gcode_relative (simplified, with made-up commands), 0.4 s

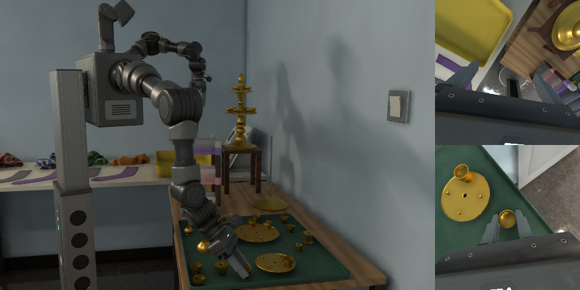R 213 -747 25, 44 -46 -77, -72 -69 0, 31. L 587 243 438, 0 0 -100, 0 -100 0, 110. Base. Camera -354 -1553 545, 50 85 -16, 86 -51 0

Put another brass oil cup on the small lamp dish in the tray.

T1 G91 G1 X12.4 Y6.5 Z32.4 A0.0 B0.0 C1.0 S0.0
